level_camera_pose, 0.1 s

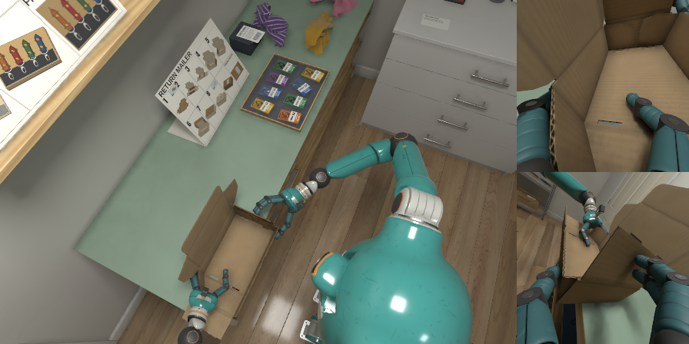R -30 1088 342, -79 17 -59, -54 -66 53, 105, tips 0 -71 145, 12 52 146, -12 51 147. L -216 1158 194, 17 36 92, 94 23 -27, 68, tips 0 42 145, 12 -43 147, -12 -42 147. Base. Camera 2032, -5 90 44, 100 5 0
R493772335421517441446434553105t500500500i500500500m500500500 L446789299517536592594523473068t500500500i500500500m500500500 B500500500

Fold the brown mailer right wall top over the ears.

R491772333428531438437434541091t500512502i500496501m500496500 L447792298517538591593524473085t500517499
